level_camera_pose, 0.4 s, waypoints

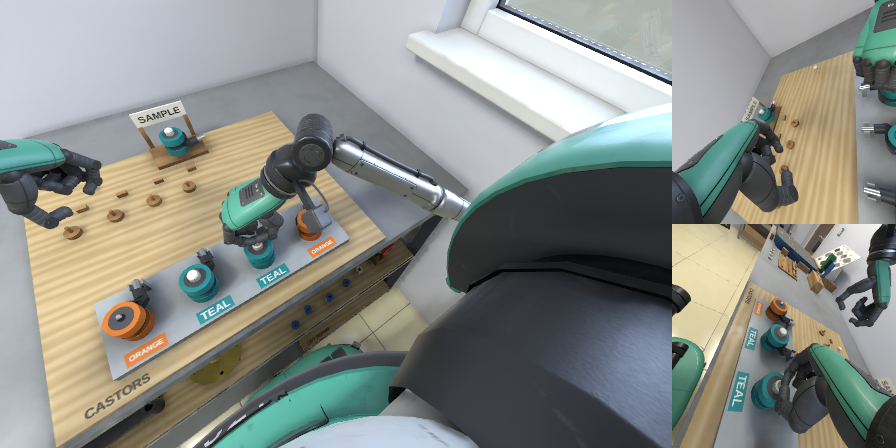R -112 420 230, -2 100 0, -96 -2 -27, 0, tips 17 39 105, 19 51 106, 6 44 74, -10 41 66, -21 39 59. L -356 343 240, 0 100 0, -26 0 -96, 16, tips 17 -25 106, 17 -68 107, 7 -43 74, -10 -40 66, -21 -39 59. Base. Camera 499, 6 83 55, 100 -7 0
R472605307498600500404498473000t500500500i500500500m500500500r500500500l500500500 L411586310500600500474500404016t500500500i500500500m500500500r500500500l500500500 B500500500

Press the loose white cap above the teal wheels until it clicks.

R472607308499600499404499473000t500497502i499507502l500500499 Li500499500
